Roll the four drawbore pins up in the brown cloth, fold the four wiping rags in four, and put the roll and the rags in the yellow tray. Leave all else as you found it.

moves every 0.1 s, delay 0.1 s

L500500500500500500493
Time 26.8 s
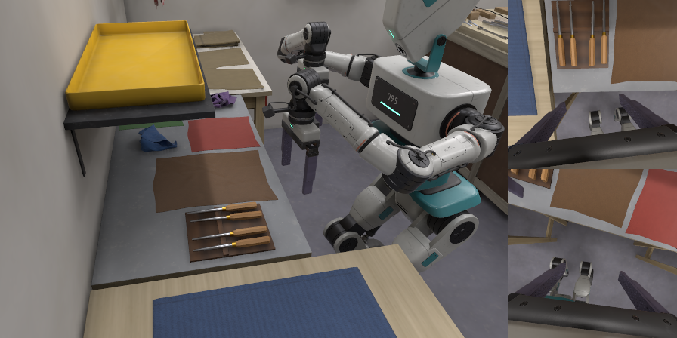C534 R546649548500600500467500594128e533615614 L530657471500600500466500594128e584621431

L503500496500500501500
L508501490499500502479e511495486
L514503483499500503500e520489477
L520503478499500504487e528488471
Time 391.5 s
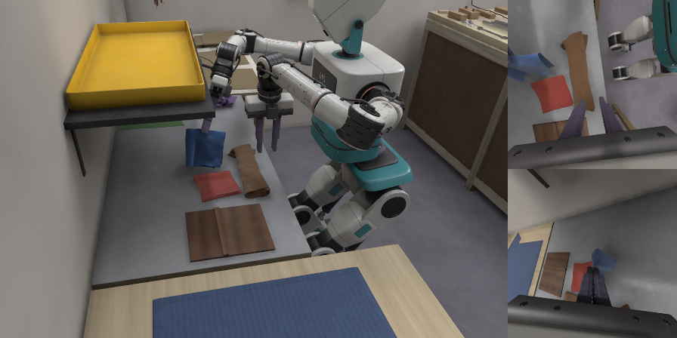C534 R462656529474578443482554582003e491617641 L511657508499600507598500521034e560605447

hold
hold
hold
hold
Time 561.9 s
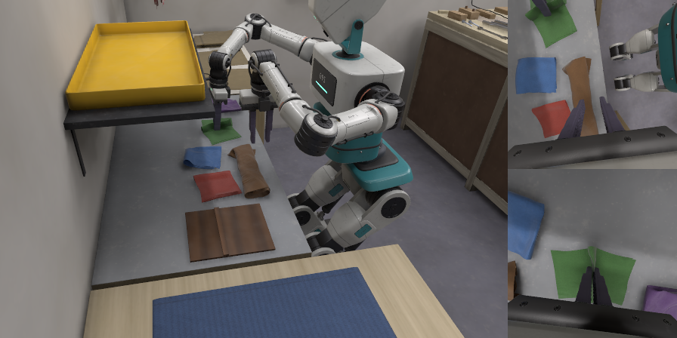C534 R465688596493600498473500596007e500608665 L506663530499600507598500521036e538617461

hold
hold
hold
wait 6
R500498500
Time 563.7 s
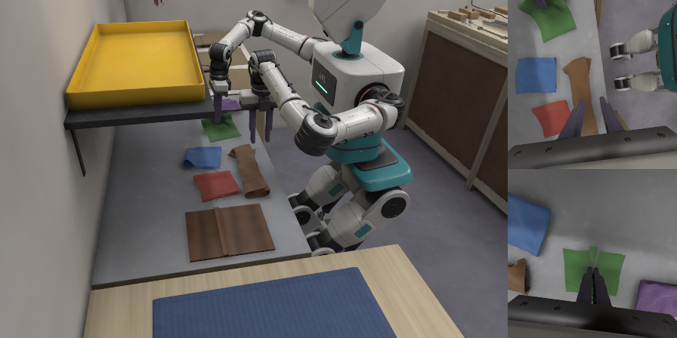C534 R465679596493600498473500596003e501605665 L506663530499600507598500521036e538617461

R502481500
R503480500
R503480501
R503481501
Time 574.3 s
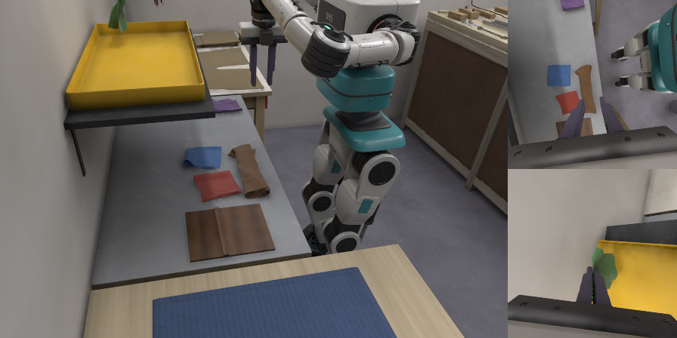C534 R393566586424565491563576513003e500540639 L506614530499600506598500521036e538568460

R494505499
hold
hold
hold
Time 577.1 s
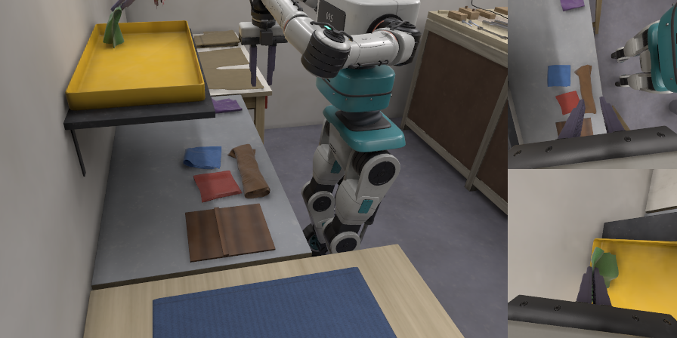C534 R389578585424565491564576513003e497545637 L506614530499600507598500521036e538568460

R511509503
R510509502501500498500
R510508502
R510508502500500498500
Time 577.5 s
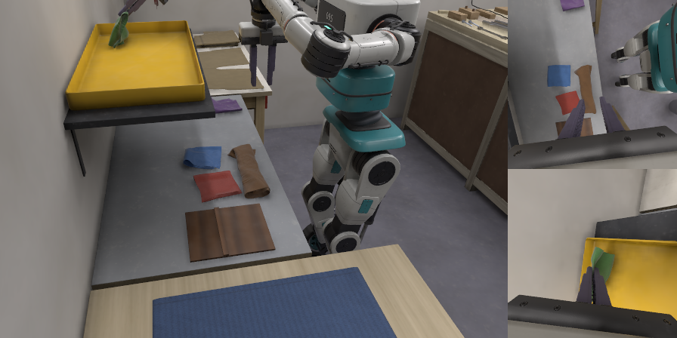C534 R393581586426566491565575514003e498545642 L506614530499600507598500521036e538568460

R510509503
R510509502500499498500
R510509502500499498500
R511510501500500497500
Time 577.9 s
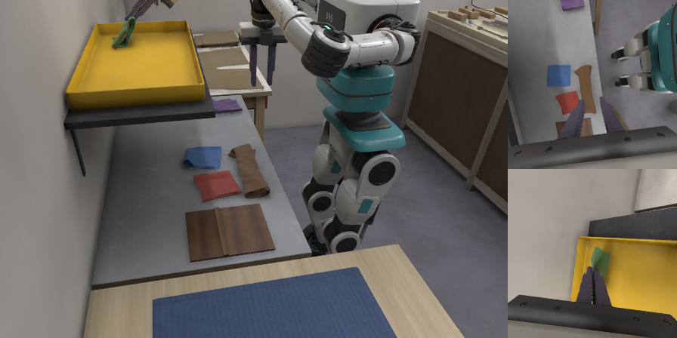C534 R397585587427568491567573514003e499545646 L506614530499600507598500521036e538568460

R510511502500500497500e503497505
R510511502501499497500e502498505
R510510502501499496500e501501505
R509511502500500496500e501502505
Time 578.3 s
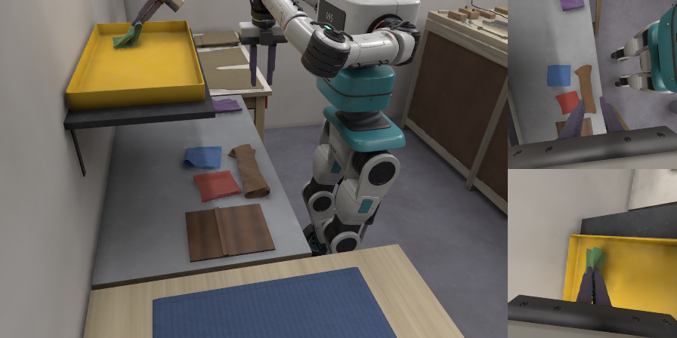C534 R402590588431571491570570515003e500544649 L506614530499600507598500521036e538568460

R508510502500500497500
R507509502500499498500
R507509501500499498500
R507509501500500497500
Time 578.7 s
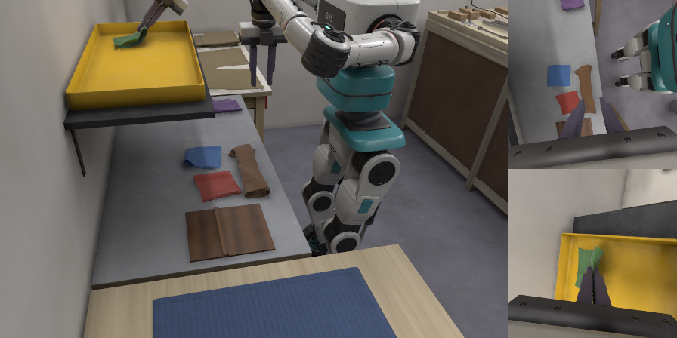C534 R405594589433574491572567516003e500545651 L506614530499600507598500521036e538568460

R507508501500500497500
R505506501
R503504501499500499500
R502502501
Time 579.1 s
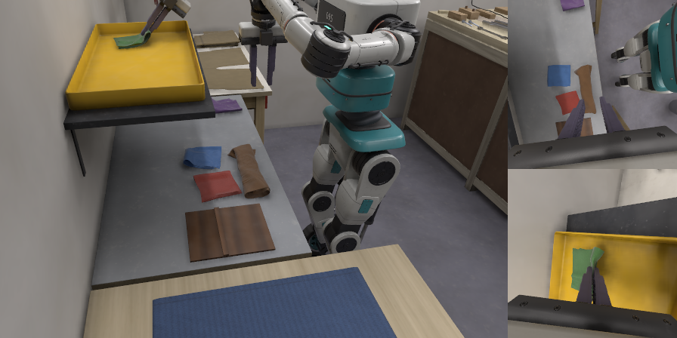C534 R408597589436576490574565516003e501545653 L506614530499600507598500521036e538568460

hold
R500500500
hold
R499500500501500500510
R498499499501500500506
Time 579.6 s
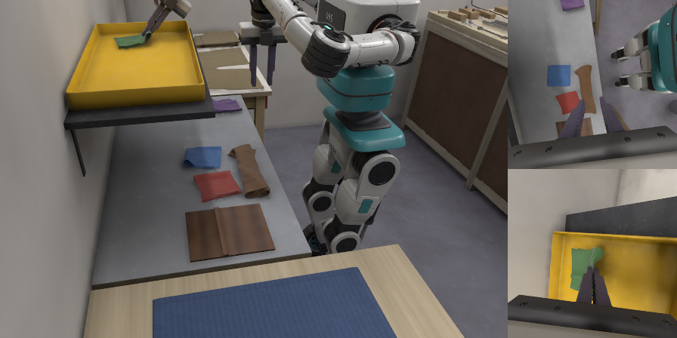C534 R409598589436576490575564516003e501546653 L506614530499600507598500521036e538568460

R497498499500500500511
R497498499
R498498500500500500510
R499498500
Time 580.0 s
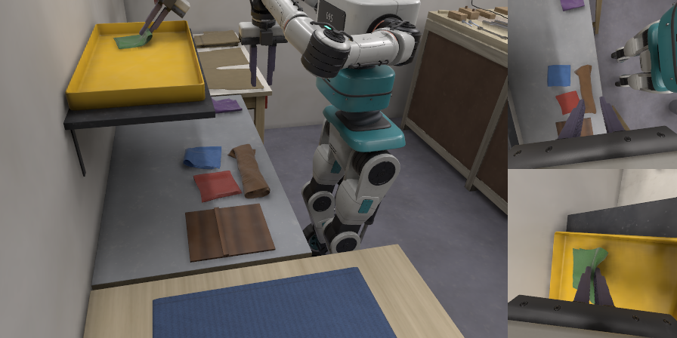C534 R408597589436576490575564516009e500546652 L506614530499600507598500521036e538568460

R500498500500500500504
R502498500
R505499501
R508499502
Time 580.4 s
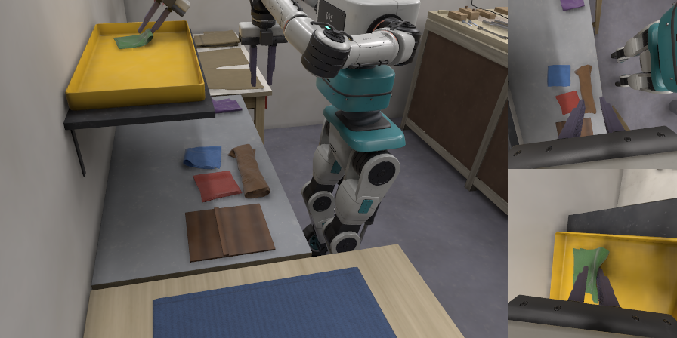C534 R408596589436577490575564516021e500545652 L506614530499600507598500521036e538568460

R510500502
R511500502
R511499503500500500503
R512498503
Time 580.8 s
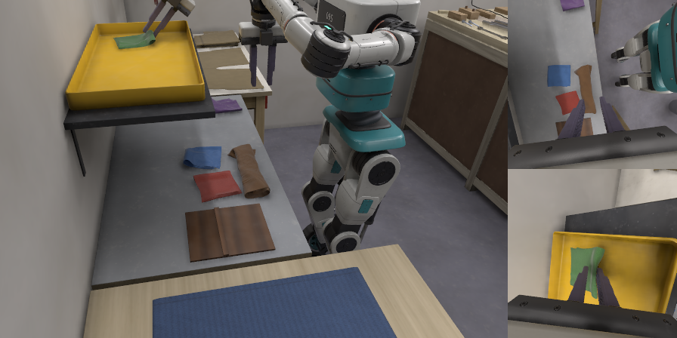C534 R412596590436576490575564516021e502545655 L506614530499600507598500521036e538568460

R512498503
R512496503
R512494502
R511492502
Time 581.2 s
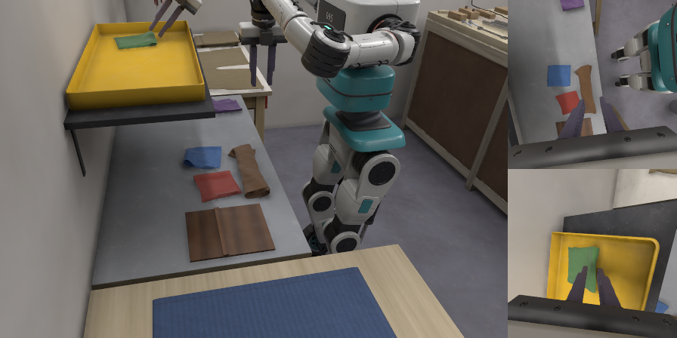C534 R418594591436576490575565516024e504543659 L506614530499600507598500521036e538568460

R511490502
R510487502
R509486502500499499503
R506491502e505494502
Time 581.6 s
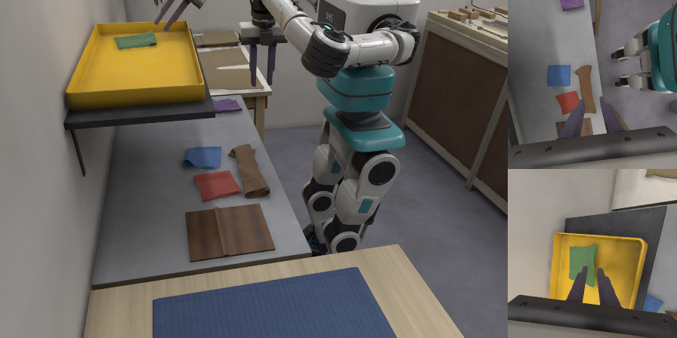C534 R422590592436576490575565516024e506542661 L506614530499600507598500521036e538568460

R502496501500500500500
R500500499
hold
hold
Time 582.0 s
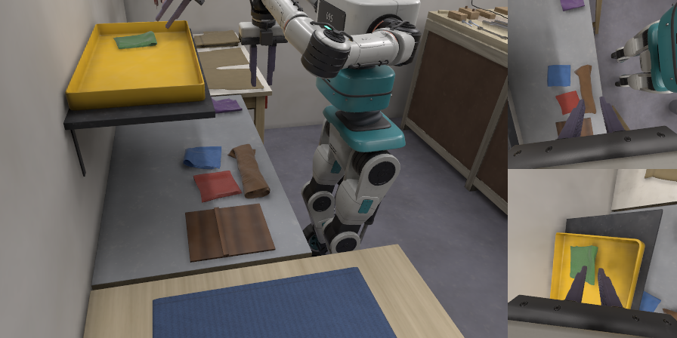C534 R423588592436577490575564516027e508540662 L506614530499600507598500521036e538568460

hold
R507490502500500499500
R516480504500500497503
R526475506501500496500
R534478507502500494505
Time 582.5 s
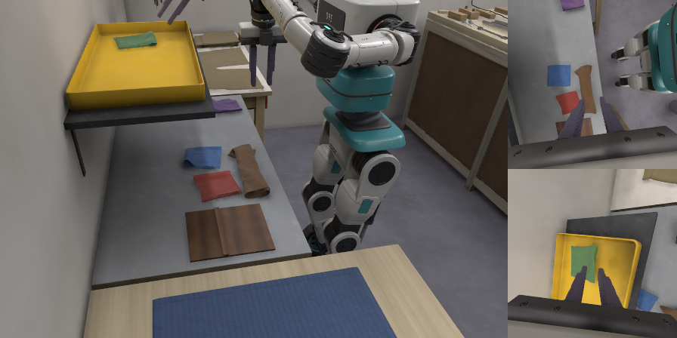C534 R425585593437577490575564516027e509538663 L506614530499600507598500521036e538568460

R542488509502500493500
R547500513502500492500e515495516
R549506516502500491500e516498519
R548509517502500490504e515501519
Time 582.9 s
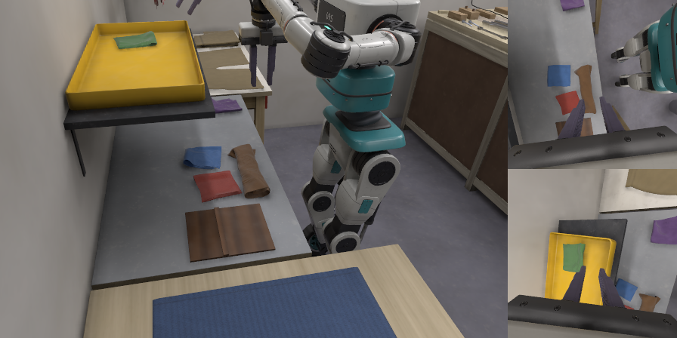C534 R444578597445583492581555518032e515535669 L506614530499600507598500521036e538568460

R542511516503499490500
R533514516504496491500
R525521515505491491500
R520527516506488491503
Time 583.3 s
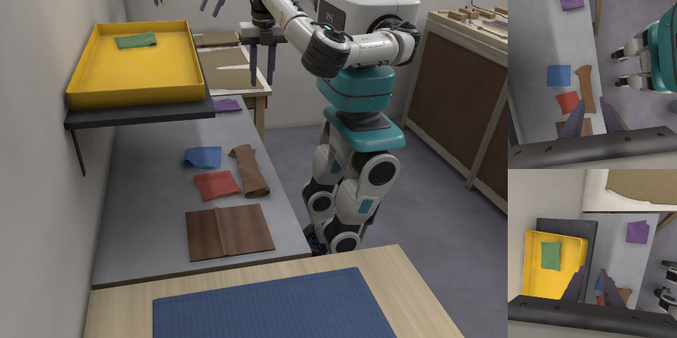C534 R462582604457590494587544522036e521537676 L506614530499600507598500521036e538568460

R517534517507486492500
R515539517507486492500
R512542517506486492500e501517512
R510543518506486492503e501516510
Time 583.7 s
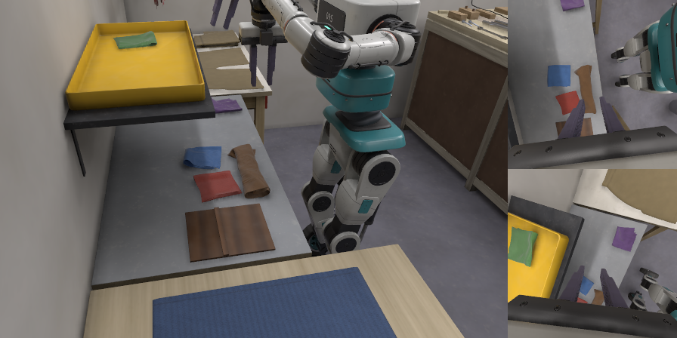C534 R470597612469595495585530543039e521545683 L506614530499600507598500521036e538568460

R508541517507486492500
R506539515506486492500
R503535513505486494500
R501532512504485496500
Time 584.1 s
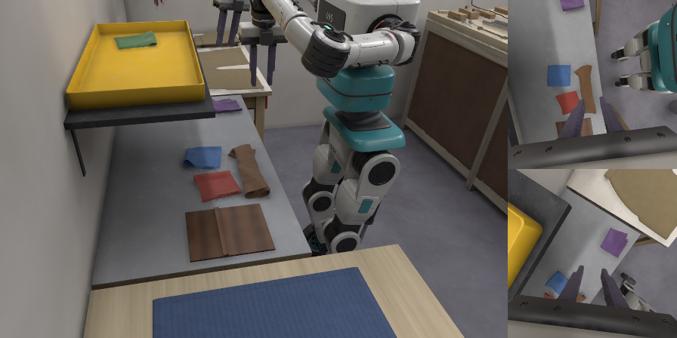C534 R473612618480598498577517561042e521552686 L506614530499600507598500521036e538568460

R500530511503484496500
R501529511503484496503
R500528511503484497500e500507502
R500528511503483497504
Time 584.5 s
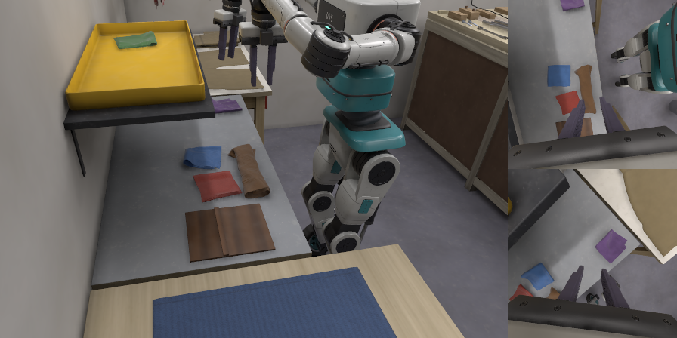C534 R474627623487599500562508578042e520558688 L506614530499600507598500521036e538568460

R500528511503484496500
R500529511503484496500
R500529510503484496500
R500530510503484496500
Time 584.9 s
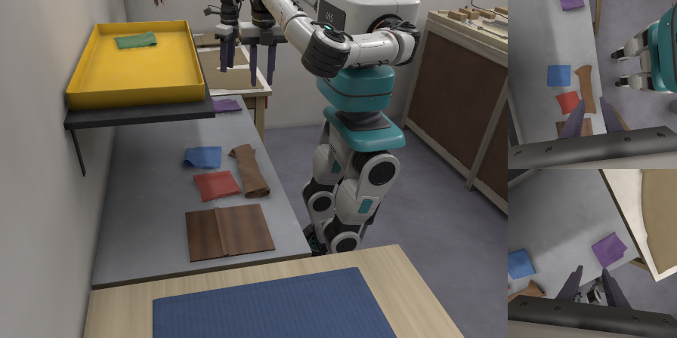C534 R474639628493600502541501591046e519562689 L506614530499600507598500521036e538568460

R499532509503483497500
R499534509503483497503
R499537509503484498500e493517497
R498539509502484499504e495520499
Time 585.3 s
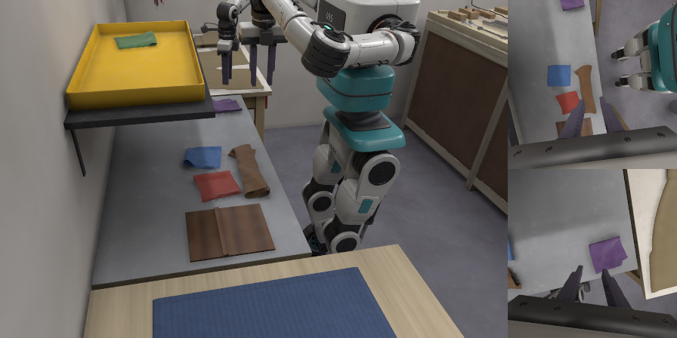C534 R474655633498600506512494599046e517566687 L506614530499600507598500521036e538568460

R498542508501483499500
R498542508501484500500
R499535506501487500500e496518498
R500525504500491500500
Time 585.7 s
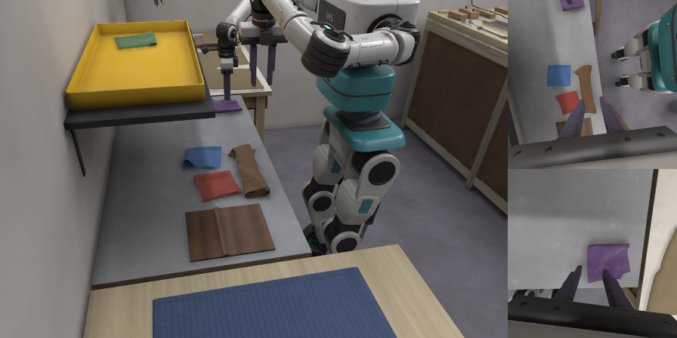C534 R473671636499600508490492599050e514574686 L506614530499600507598500521036e538568460

R500513502500496500500
hold
hold
L500500500
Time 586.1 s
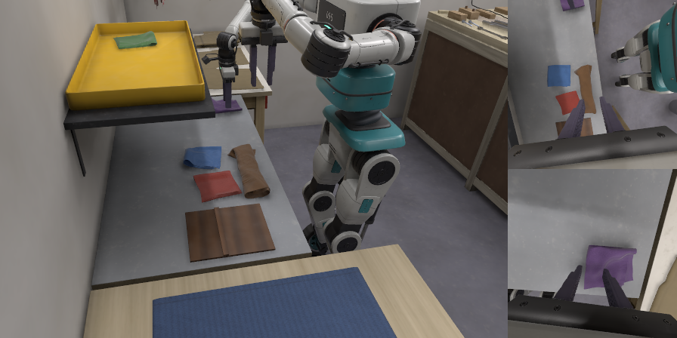C534 R473680638498600509479491597050e513578685 L506614530499600507598500521036e538568460

R500499501500500500503
R500500505499498500500
R502500510498496500509
R503501516497494499500
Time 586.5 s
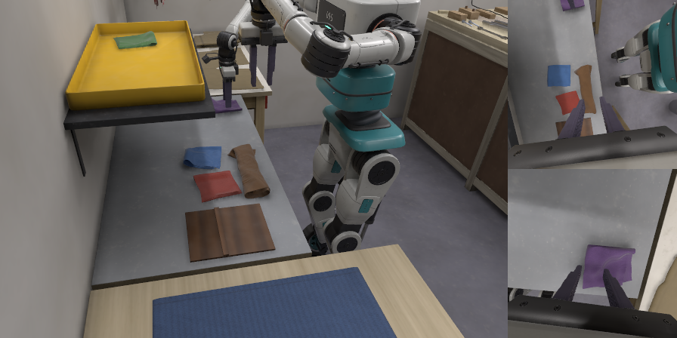C534 R473680639498600508477492597059e514578686 L506614530499600507598500521036e538568460

R504501519497492499506
R504501520497492499500
R504501520496492499506
R503503520497491499500
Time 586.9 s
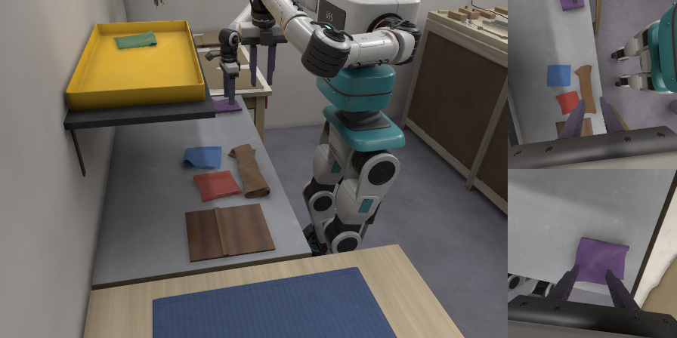C534 R475681647499600503466497594071e521578692 L506614530499600507598500521036e538568460

R503505521498491499506
R503508520498491499500
R502508518498492499500
R501505511499495499500e503498502 Le500501500
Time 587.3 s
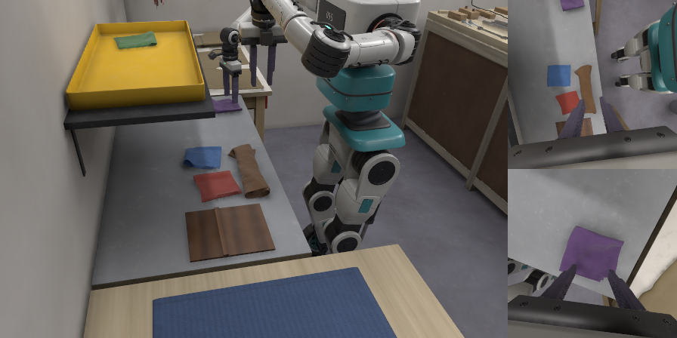C534 R476683656501600498453502588077e527579697 L506614530499600507598500521036e538568460

Re498494499 Le500502500
R500500500500500500500e496492497
Re495491497 Le500498501
R500501501500500500503e496490497
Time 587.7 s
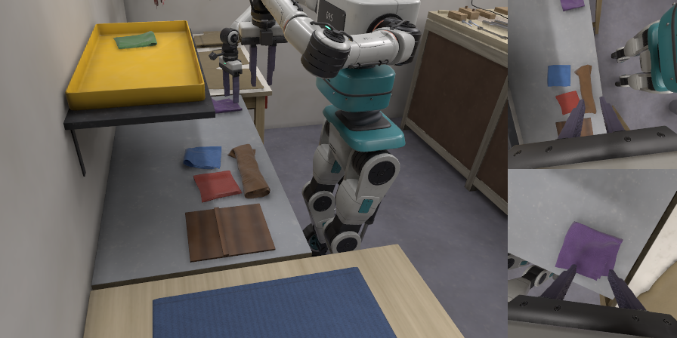C534 R476684658501600498451503587077e528577697 L506614530499600507598500521036e538568460

R500502503500499500500e500496500
R501503505500498500500e500499500
R502503505
hold
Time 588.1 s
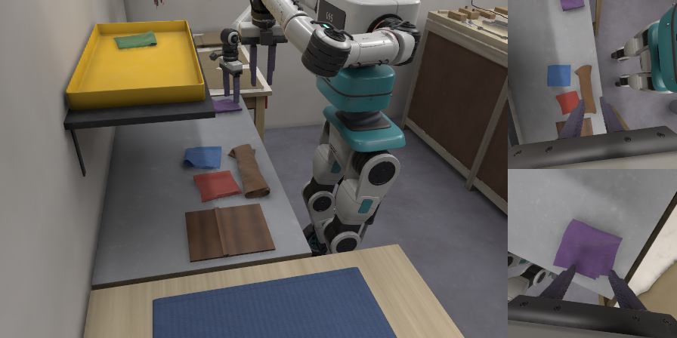C534 R476685659501600497450503586080e527575696 L506614530499600507598500521036e538568460

hold
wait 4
R500503500
R499506499500501500500
R499506499499502500500
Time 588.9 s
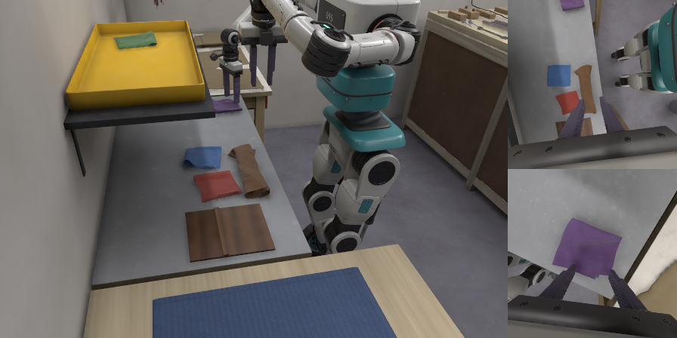C534 R477686660501600498449503586080e527575696 L506614530499600507598500521036e538568460

R499505500
R500504501e499506500
R500504500e501506501
Re501505501
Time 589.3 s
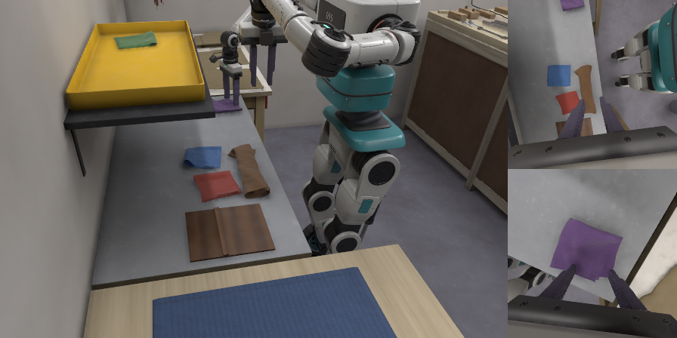C534 R476688660501600497451504587080e526576695 L506614530499600507598500521036e538568460

R500502500
R500502500
hold
hold
R500501500500500499495
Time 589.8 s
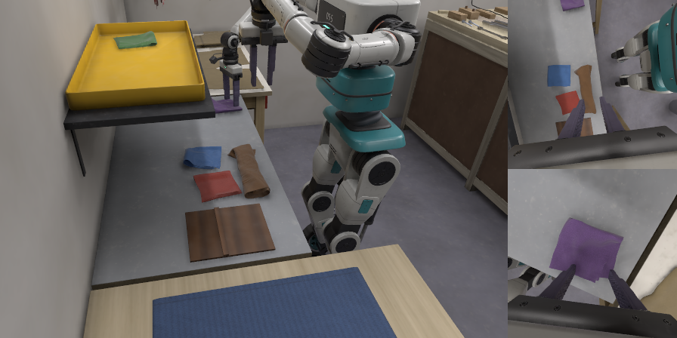C534 R476689659501600497451504587080e526577696 L506614530499600507598500521036e538568460

R501501499500500499490e501505501 Le500499500
R501501498500500500490e503506502
R502501498e502505500
Re502503501
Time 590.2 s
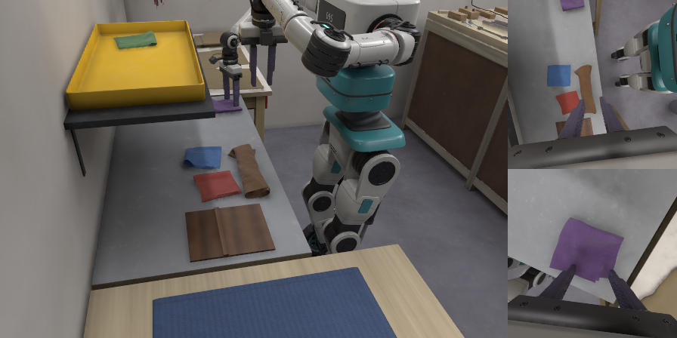C534 R476689659502600497451504587080e526579696 L506614530499600507598500521036e538568460

R502501499
R501501499499500500494
R501501498
hold
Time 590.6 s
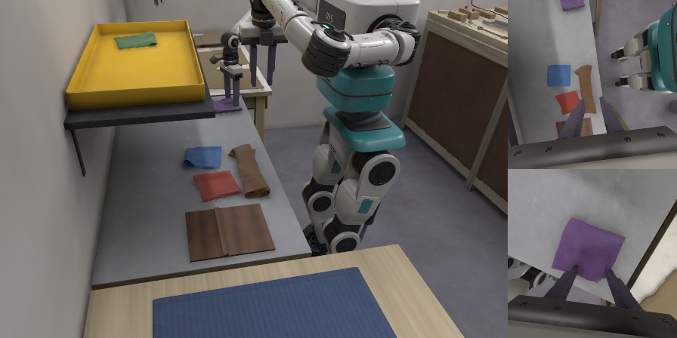C534 R477689658502600496451504587070e527579696 L506614530499600507598500521036e538568460

R501501498500500499490
R501501498
R501501498500500500497
R502501498
